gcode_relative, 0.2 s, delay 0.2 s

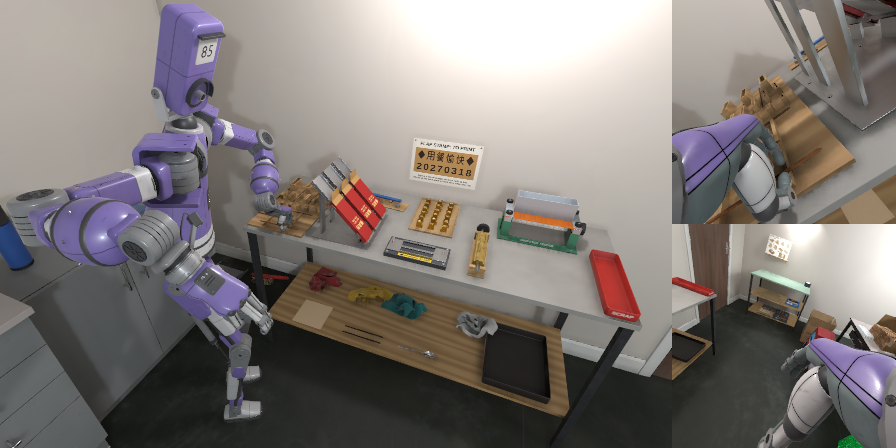R 175 -617 371, 17 19 -97, 76 -65 1, 88, tips 15 -5 124, 24 98 126, 6 98 125, -10 40 66. L 301 217 21, 4 6 -100, -57 -82 -7, 5, tips 18 -33 106, 18 -61 108, 6 -44 74, -10 -40 66. Base. Camera 254 -1124 881, 17 83 -54, 98 -20 -1

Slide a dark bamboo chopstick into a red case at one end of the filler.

T1 G91 G1 X0.0 Y0.0 Z0.0 A0.0 B0.0 C0.0 S88.0
T2 G91 G1 X-0.1 Y0.0 Z-0.6 A0.0 B0.0 C0.0 S0.0
T2 M100 (index) 0.5 3.0 -0.2
